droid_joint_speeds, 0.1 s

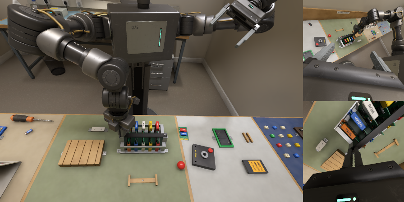R joints 110 25 -119 99 -68 15 -153, 543 -212 121, 0 0 -100, 70 71 0, 8. L joints 108 57 -54 117 -70 33 -50, 451 199 472, 26 -77 -58, -79 -51 33, 110. Torso joints 740. Base. Camera 873 -222 639, -66 26 -71, 29 95 7

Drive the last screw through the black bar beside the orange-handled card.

[-0.06, 0.01, 0.12, -0.01, -0.10, -0.05, 0.86, 1.00, 0.00, 0.00, 0.00, 0.00, 0.00, 0.00, 0.00, 0.00, -0.001, 0.000, 0.000, 0.00]
